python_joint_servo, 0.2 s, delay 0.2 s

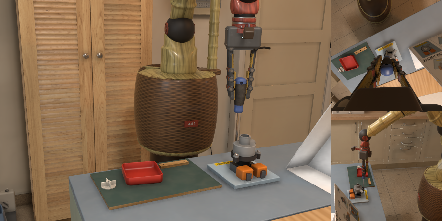R joints 4 21 17 91 1 51 -166, 633 -42 239, 0 1 -100, 32 95 1, 30. Torso joints 257. Base. Camera 1520 -568 445, -91 32 -26, 32 95 2
arm.servo_j([0.075, 0.366, 0.297, 1.588, 0.010, 0.882, -2.899])
arm.gripper.move(0.030)
torso.move(0.257)
base.move(0.000, 0.000, 0.000)

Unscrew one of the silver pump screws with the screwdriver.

arm.servo_j([0.073, 0.356, 0.294, 1.589, 0.007, 0.891, -2.732])
arm.gripper.move(0.021)
